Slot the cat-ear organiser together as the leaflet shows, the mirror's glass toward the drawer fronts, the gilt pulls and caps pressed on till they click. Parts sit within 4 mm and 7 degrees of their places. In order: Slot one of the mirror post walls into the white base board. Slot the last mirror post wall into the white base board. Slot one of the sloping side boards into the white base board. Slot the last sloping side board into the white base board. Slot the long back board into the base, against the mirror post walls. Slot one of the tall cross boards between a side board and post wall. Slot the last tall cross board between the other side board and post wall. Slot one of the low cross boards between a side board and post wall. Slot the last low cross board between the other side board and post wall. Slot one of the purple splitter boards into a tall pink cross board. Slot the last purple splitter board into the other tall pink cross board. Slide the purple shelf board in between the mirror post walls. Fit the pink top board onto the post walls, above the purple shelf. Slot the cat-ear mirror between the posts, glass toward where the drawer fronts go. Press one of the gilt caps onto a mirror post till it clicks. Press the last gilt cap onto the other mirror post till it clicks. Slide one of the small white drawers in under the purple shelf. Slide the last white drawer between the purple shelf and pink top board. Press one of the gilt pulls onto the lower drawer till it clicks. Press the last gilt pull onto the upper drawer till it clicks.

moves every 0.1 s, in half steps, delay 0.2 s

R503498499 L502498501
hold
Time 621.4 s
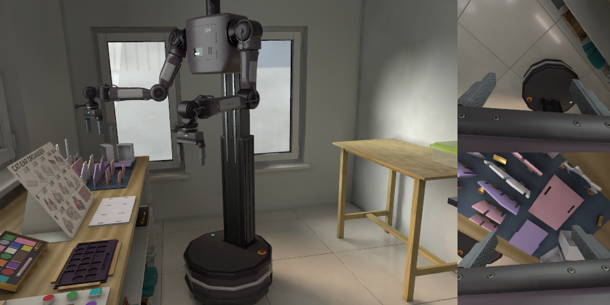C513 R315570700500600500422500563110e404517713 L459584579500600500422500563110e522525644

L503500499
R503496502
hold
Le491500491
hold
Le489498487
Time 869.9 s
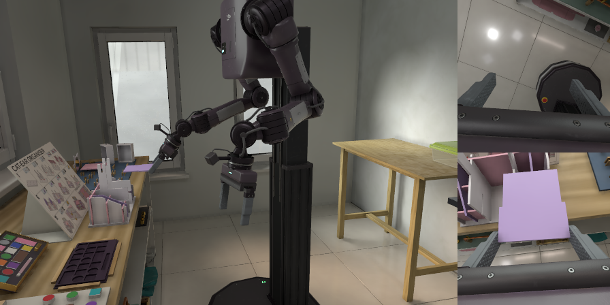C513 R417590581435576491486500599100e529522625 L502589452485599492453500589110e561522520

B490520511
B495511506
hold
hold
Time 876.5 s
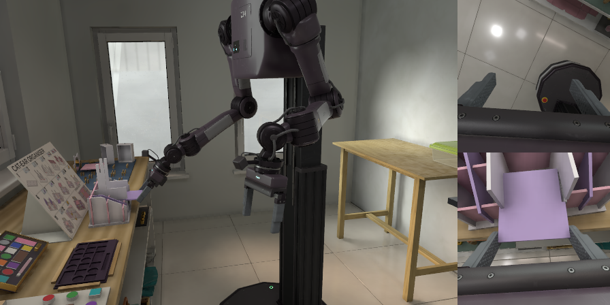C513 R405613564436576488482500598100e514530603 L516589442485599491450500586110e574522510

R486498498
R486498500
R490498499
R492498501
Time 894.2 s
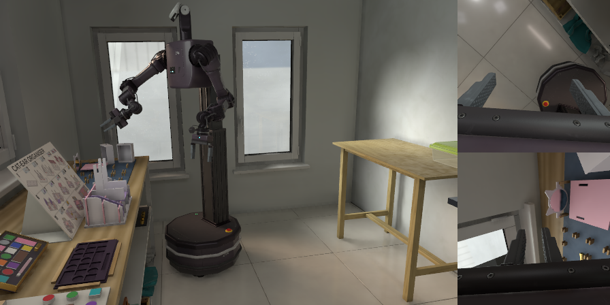C513 R319568716415550486549587508023e339515797 L461606666489599487424500564110e495537750

R501538502e499538498 L500538502e499542498
R500538502e499538498 L501538502e500540498
R501536502e500540498 L501536502e498542500
R502538500e499540498 L501540502e498542500
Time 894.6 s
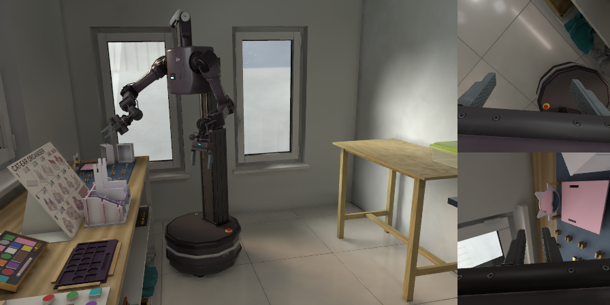C513 R319577716415550486550586508023e339524797 L460614666489599487424500564110e495546750

R502540500e499538498 L502540500e499542498
R500536502e498538500 L501538502e499542498
R501536502e500540500 L500536502e498542500
R501540502e500540498 L500540502e500542498
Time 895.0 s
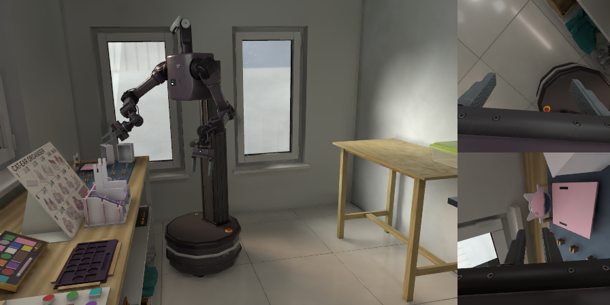C513 R319586716415550486550587508023e338533797 L461623666489599487424500564110e495555750

R501542502e499538496 L500542500e500542498
R500536502e499538498 L502538500e496542499
R500536500e500538500 L501536502e496542499
R501540502e500540500 L501538502e500542498
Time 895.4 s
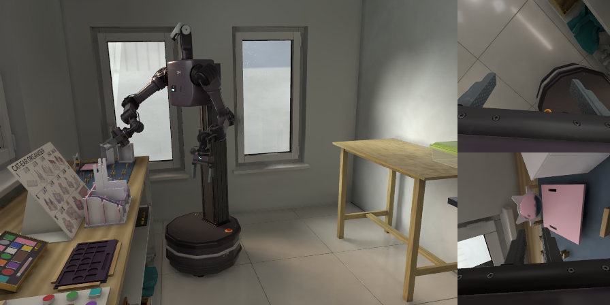C513 R319595716415550485549587508023e339542797 L461632666489599487424500564110e495564750

R501536502e500542500 L500536502e496544499
R501528502e503544505 L500528502e486546499
R501518502e501532502 L500518500e488534499
Re500512500 L502508500e494514499
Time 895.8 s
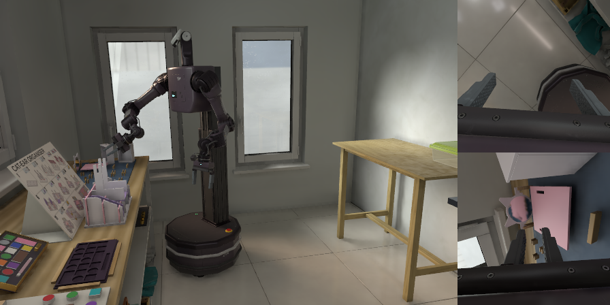C513 R319602716415550486550586508023e339551798 L461640666489599487424500565110e493573751

hold
hold
hold
hold
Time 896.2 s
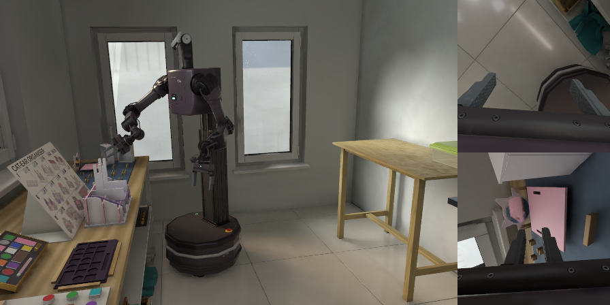C513 R319603716415550485550586508023e339553798 L461641666489599487424500564110e493575751

R500514500
R498528500
R498528500
R500524500
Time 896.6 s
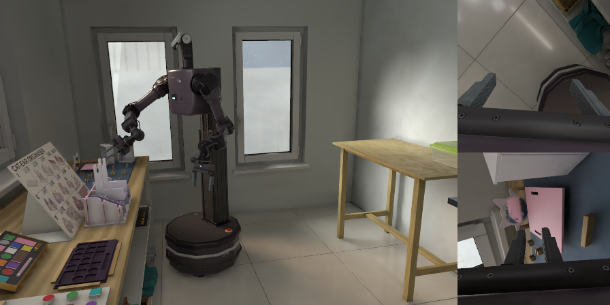C513 R319607716415550486549587508023e338551796 L461641666489599487424500564110e493575751

R500516502500498500500
R500510502
R500504502
hold
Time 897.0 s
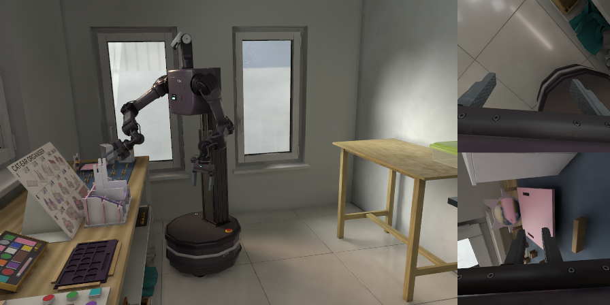C513 R318611716415550485549587509023e337549794 L461641666489599487424500564110e493575751

hold
R502510500
R504522501
R504526501
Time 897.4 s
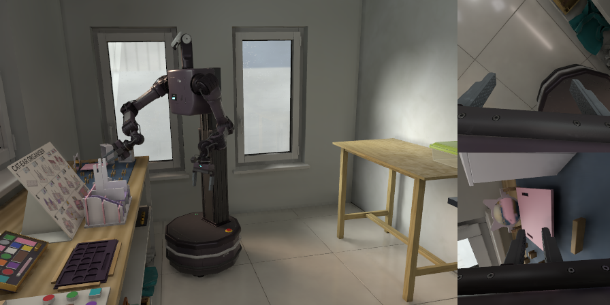C513 R319612716415550485549586509023e337548793 L461641666489599487424500564110e493575751

R502524500
R498518501
R492510500
R490508500
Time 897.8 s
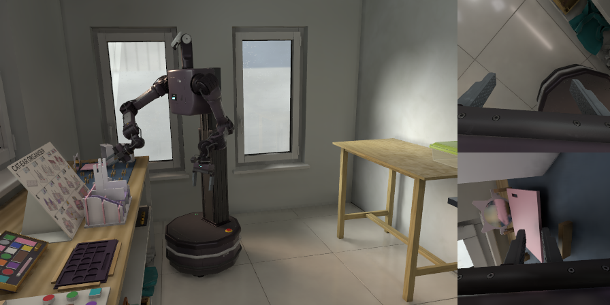C513 R319617716415550485549587509023e337547790 L461641666489599487424500564110e493575751

R490506500
R490504500
R492502500500500502500
R494492501498500508500
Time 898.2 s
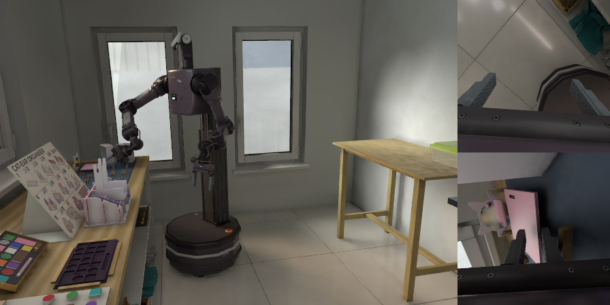C513 R316619715415550485549587509023e336545788 L461641666489599487424500564110e493575751

R496480501497500512500
R496474499497500514500
R498474501497500514500
R498476501496500516500
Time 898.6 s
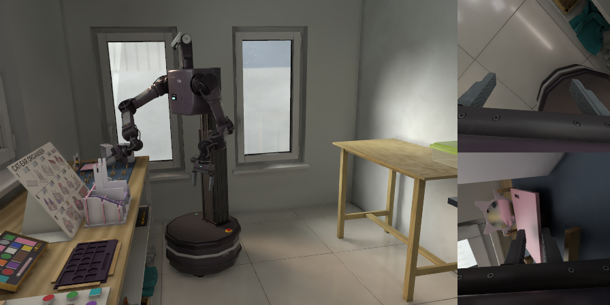C513 R315616715411543484543590507023e336544787 L461641666489599487424500564110e493575751

R498478501497500514500
R500484500498500508500
hold
hold
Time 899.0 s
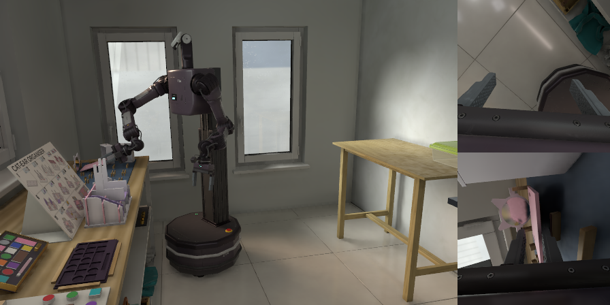C513 R314612715408535483535594505023e336544786 L461641666489599487424500564110e493575751

R500500502500500502477
hold
R501498502500500500500
R501498502
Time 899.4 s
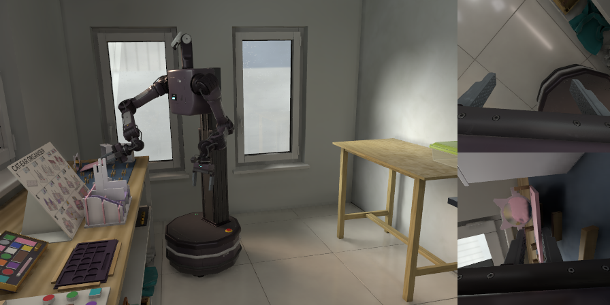C513 R314612715407534483534594505016e336544786 L461641666489599487424500564110e493575751

hold
hold
R502496500
R504490501
R505480503
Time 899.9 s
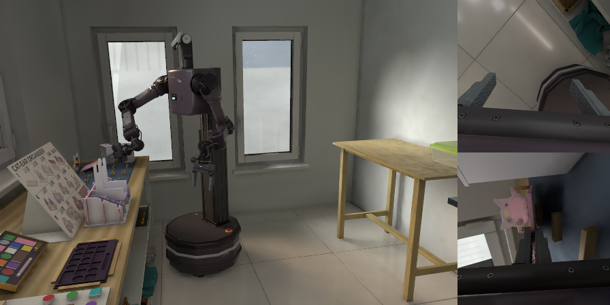C513 R314612715408534483534594506004e336544786 L461641666489599487424500564110e493575751

R507468504
R509462504
R509464504
R507470504
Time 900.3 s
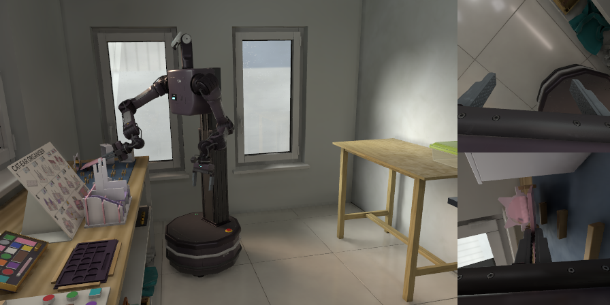C513 R315606715408535483534594506004e336545790 L461641666489599487424500564110e493575751

R504482501
hold
hold
hold
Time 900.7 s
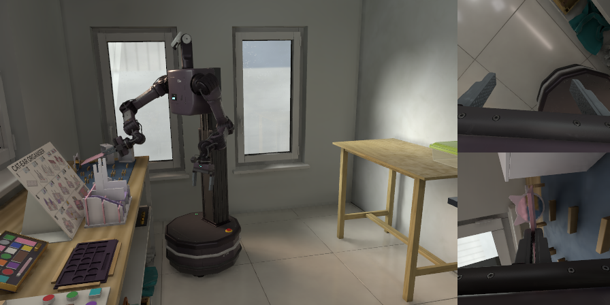C513 R316602715408535483534594506004e336547793 L461641666489599487424500564110e493575751

R501478502
R501456502
R498434500
R493416494499502504500
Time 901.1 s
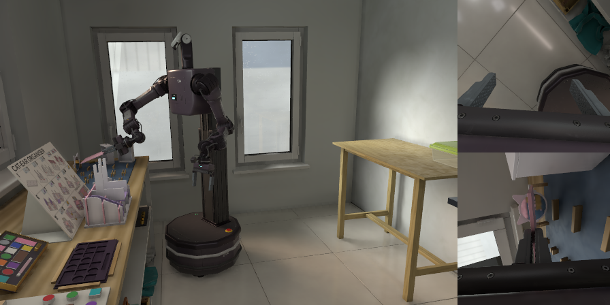C513 R316597715408535483534594506004e336547795 L461641666489599487424500564110e493575751

R475414482499506512500
R459420466499510520500
R445430452498512526500
R438440447498512528500
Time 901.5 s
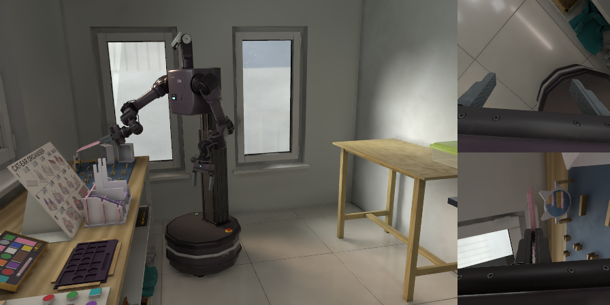C513 R311579711405527487527596504004e336547794 L461641666489599487424500564110e493575751

R440444449498512528500
R445448452498512526500
R457460463497510522500
R471470475496506516500
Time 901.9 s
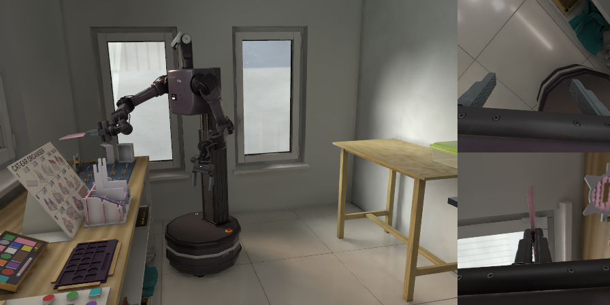C513 R298568699400506497506600501004e336536778 L461641666489599487424500564110e493575751

R484484490498502508500
L500498502
hold
R501498502
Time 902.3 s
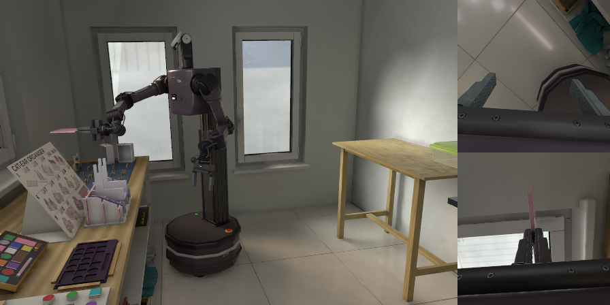C513 R293564695400499500499600500004e337532772 L461641666489599487424500564110e493575751

hold
B501504501
B501510502
B502517503
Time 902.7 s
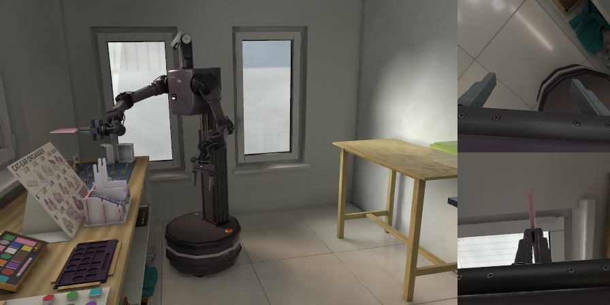C513 R293564695400499500499600500004e338532771 L461641666489599487423500564110e493575750

B503523504
B504530506
B505536507
B506542508
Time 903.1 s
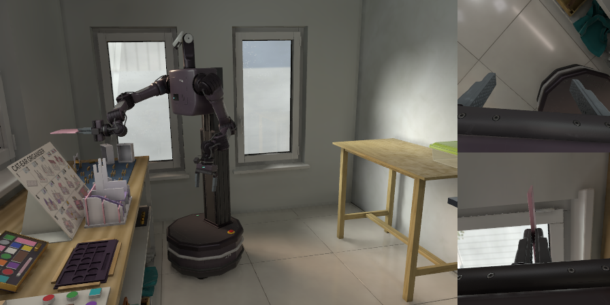C513 R300564685400499498499600500004e343532762 L467641658489599487423500563110e499575743

B507547509
B507552510
B507556510
R504498501 B507559511
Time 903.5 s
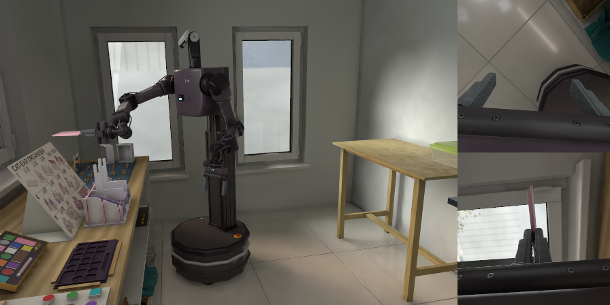C513 R313564663400499496499600500004e354532742 L482641641490599486421500561110e511575727

B508561512
B508563512
B509565512
B509566512
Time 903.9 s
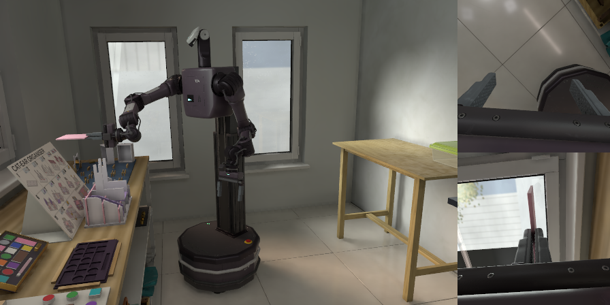C513 R332564636400499492499600500004e371532716 L501641619490599486419500558110e527575706

B508565513
B508564513
B508563512
B508560511
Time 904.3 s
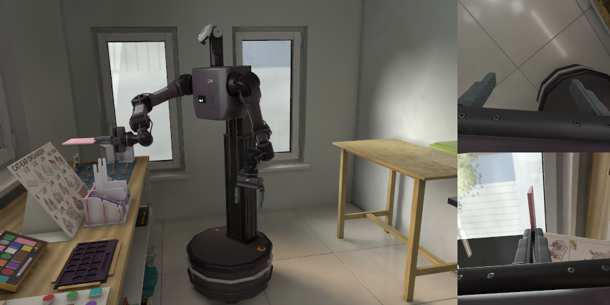C513 R354564607401499488499600500004e389532688 L523641597491599486417500555110e545575685

B508557511
B507553510
B506548509
B506543508
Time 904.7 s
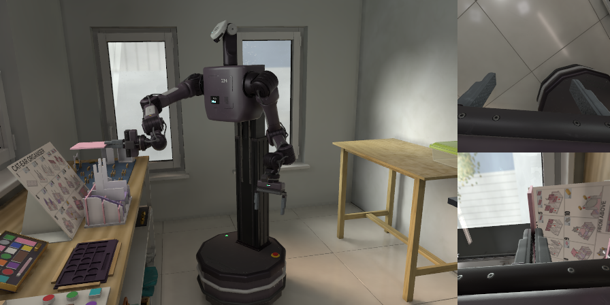C513 R373564582401499485499600500004e406532665 L543641578491599486415500552110e562575667

B505538507
B504532506
B504526505
B503519504
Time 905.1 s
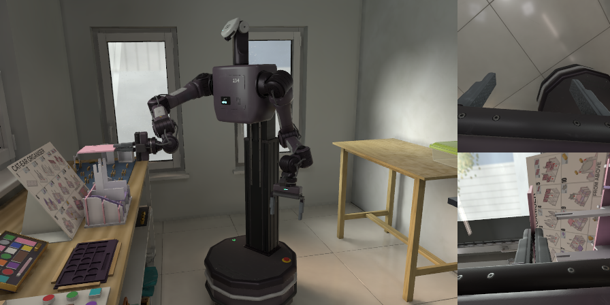C513 R387564566401499483499600500004e417532650 L557641566491599485414500551110e574575655

B502513502
hold
hold
hold
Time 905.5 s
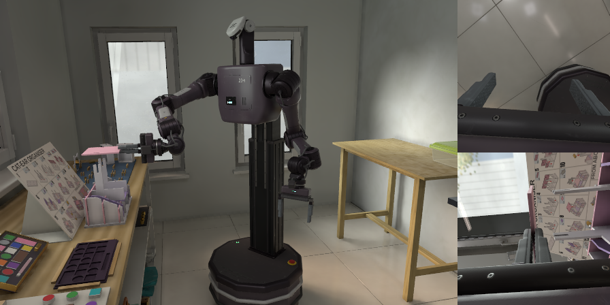C513 R392564561402499482499600500004e421532644 L562641561491599485413500550110e578575651

hold
hold
R502512501
R501528503
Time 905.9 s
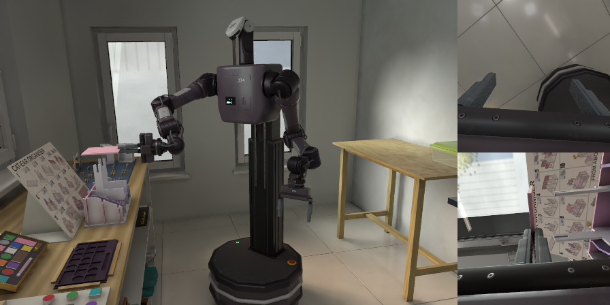C513 R391564561402499482499600500004e421532644 L561641562492599485413500550110e578575651

R503530503
R504520502
R502514501
R502510501
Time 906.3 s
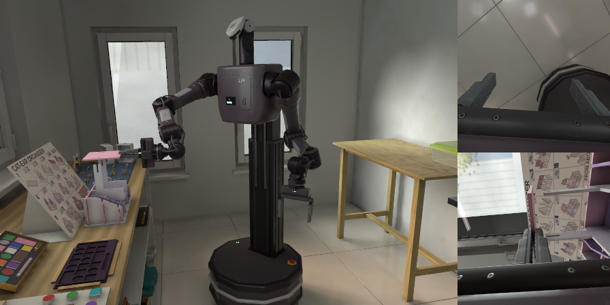C513 R392570561402499482499600500004e423533643 L561641561492599485413500550110e578575651

hold
R500500504
hold
hold
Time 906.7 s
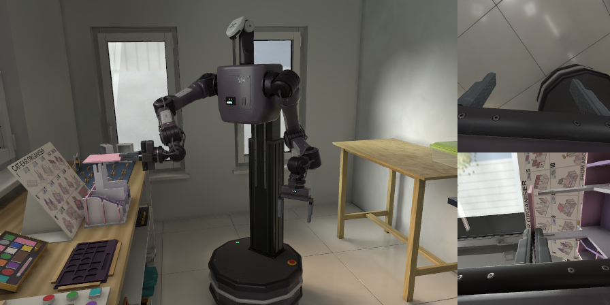C513 R392571561402499482499600500004e424533642 L562641561492599485413500550110e578575651

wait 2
R501502503
R504504502
R504504502
R503504503
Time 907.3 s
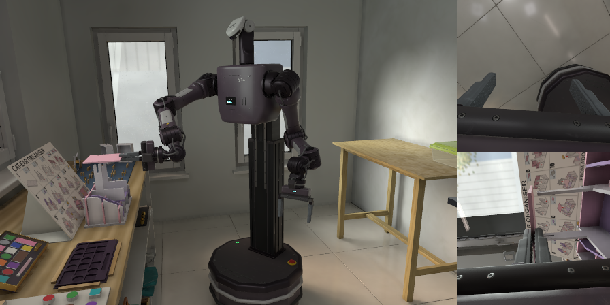C513 R392572561402499482499600500004e424533642 L562641561492599485413500550110e578575651

hold
R501500503
hold
hold
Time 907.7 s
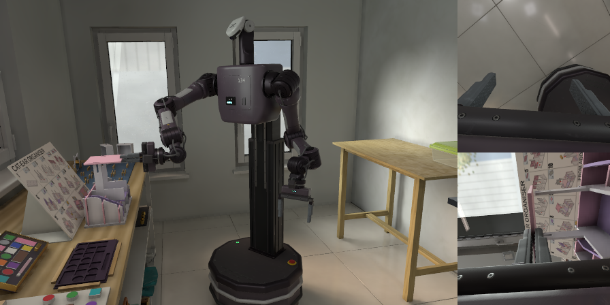C513 R393573561402499482499600500004e425534642 L562641561492599485413500550110e578575651

hold
hold
hold
R500496504
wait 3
R501500503
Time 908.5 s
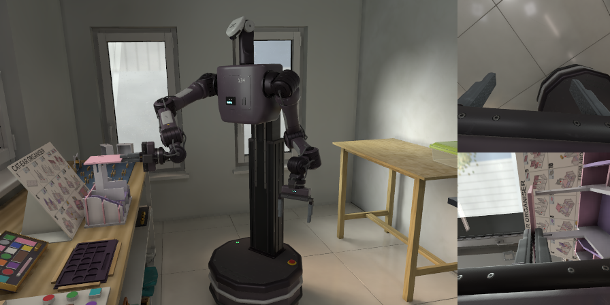C513 R393572561402499482499600500004e424534642 L562641561492599485413500550110e578575651

R501502503
R501504503
hold
R499502502
R499502502
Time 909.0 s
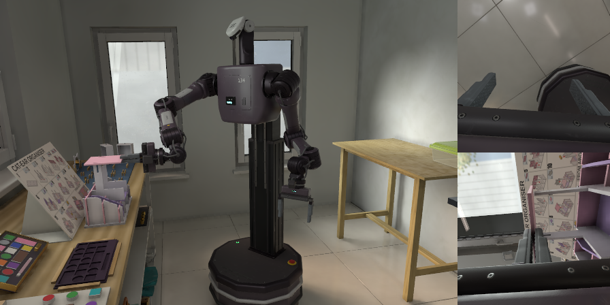C513 R393573561402499482499600500004e425534642 L562641561492599485413500550110e578575651

R501502503
hold
R500502504
R500504504
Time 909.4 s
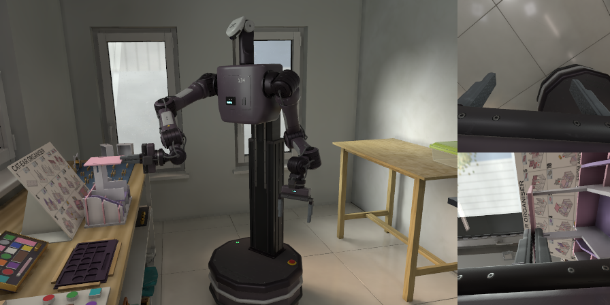C513 R393574561402499482499600500004e425534641 L562641561492599485413500550110e578575651

R501506503499500497500
R502506501
R501502503
hold
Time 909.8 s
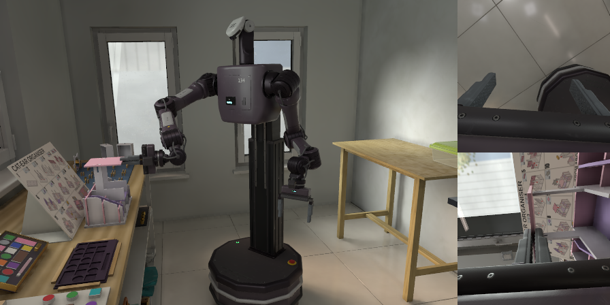C513 R392575561402500482500600500004e425534641 L562641561492599485413500550110e578575651

hold
R501500503
R501506503
R503510503
R503510503
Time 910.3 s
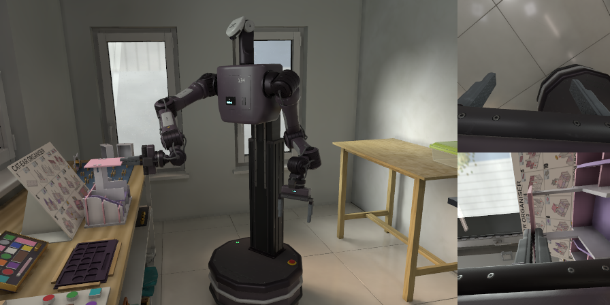C513 R393576561402500482500600499004e426534641 L562641561492599485413500550110e578575651

R501508503
R501508503
R501510503
R501510503
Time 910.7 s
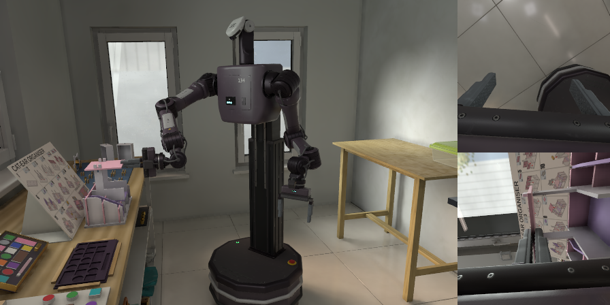C513 R393579561402500482500600500004e427535640 L562641561492599485413500550110e578575651

R501508503
R501508503499500497500
R501510503
R501510503500500500500
